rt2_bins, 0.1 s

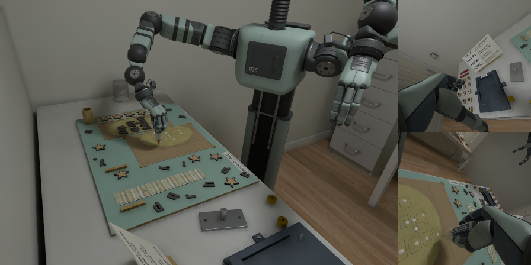R 450 -254 98, 0 0 -100, 10 99 0, 21, tips 12 23 104, 18 56 105, 3 57 106, -10 51 102. L 503 294 347, 0 0 -100, -100 0 0, 81, tips 13 10 103, 18 -89 104, 3 -89 105, -11 -90 102. Base. Camera 1115 298 584, -75 -43 -50, -52 85 5

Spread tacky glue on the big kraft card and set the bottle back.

0 142 131 127 128 128 128 237 128 128 128 128 128 128 128 128 128 128 128 128 128 128 128 128 128 128 0 128 128 128 128 128 128 128 128 128 128 128 128 128 128 128
